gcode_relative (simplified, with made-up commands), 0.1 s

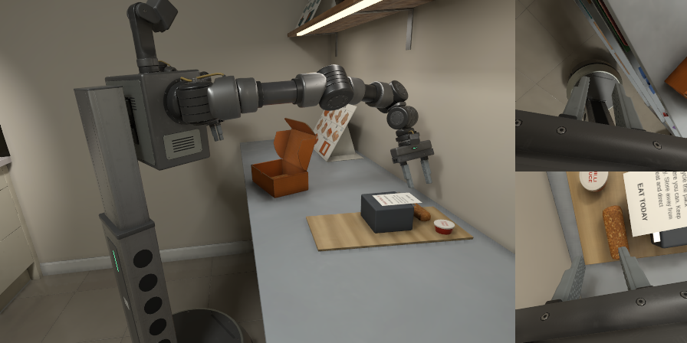R 606 -614 106, -8 -37 -93, -80 58 -16, 46. L 458 301 162, 6 -22 -97, 9 -97 22, 32. Base. Camera -358 -1041 490, 58 75 -31, 77 -63 -8

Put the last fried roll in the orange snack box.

T1 G91 G1 X-3.2 Y0.6 Z-14.4 A0.0 B0.0 C0.0 S46.5
